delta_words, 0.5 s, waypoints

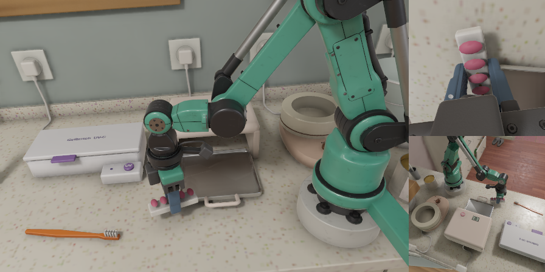R -79 416 386, 0 100 0, -35 0 94, 24. Camera 461, -3 58 81, 100 5 0

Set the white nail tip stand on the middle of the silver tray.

R right 64 up 10 away 79 cw 13 close 6
